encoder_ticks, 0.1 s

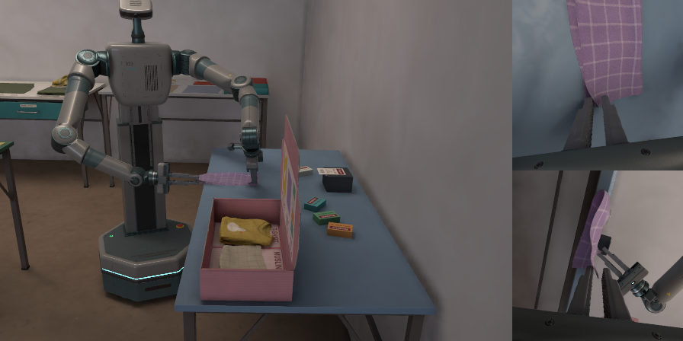R joints 49 22 -99 84 -121 -23 -103, 575 148 19, 33 94 -4, -10 8 99, 16. L joints 82 25 -113 47 -83 93 -90, 667 387 31, -40 25 -88, -83 30 46, 16. Torso joints 750. Base. Camera 2397 -294 752, -87 35 -34, 36 93 3
2610,2301,921,3000,667,1785,873,16,2977,2337,763,2578,1108,3107,1020,16,750,0,0,2048

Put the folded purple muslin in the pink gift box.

2607,2324,915,3017,661,1776,874,16,2967,2289,767,2478,1111,3122,970,16,750,0,0,2048
